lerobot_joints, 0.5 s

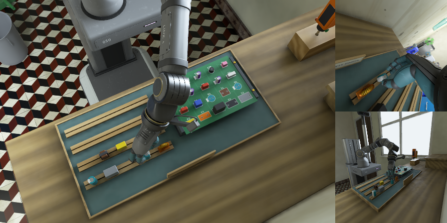R joints -41 61 -66 81 26 48 55, 586 -85 67, 0 0 -100, 36 -93 0, 25, tips 13 20 105, 20 58 105, 5 58 105. Torso joints 539. Base. Camera 778 -122 796, -34 17 -92, 44 90 1
{"j1.pos": -41.2, "j2.pos": 61.2, "j3.pos": -66.2, "j4.pos": 81.4, "j5.pos": 25.8, "j6.pos": 48.4, "j7.pos": 55.3, "grip.pos": 31, "thumb_x.pos": 12.6, "thumb_y.pos": 20.1, "thumb_z.pos": 104.7, "index_x.pos": 19.7, "index_y.pos": 57.9, "index_z.pos": 104.9, "middle_x.pos": 5.2, "middle_y.pos": 58.3, "middle_z.pos": 105.4, "t1.pos": 538.5, "forward.pos": 0.0, "left.pos": 0.0, "turn_left.pos": 0.0}

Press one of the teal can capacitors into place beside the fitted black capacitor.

{"j1.pos": -40.7, "j2.pos": 63.2, "j3.pos": -64.9, "j4.pos": 81.7, "j5.pos": 26.5, "j6.pos": 46.8, "j7.pos": 56.7, "grip.pos": 0, "thumb_x.pos": 12.7, "thumb_y.pos": 29.0, "thumb_z.pos": 104.8, "index_x.pos": 19.8, "index_y.pos": 50.0, "index_z.pos": 105.8, "middle_x.pos": 5.2, "middle_y.pos": 49.9, "middle_z.pos": 105.5, "t1.pos": 538.6, "forward.pos": 0.0, "left.pos": -0.1, "turn_left.pos": 0.0}
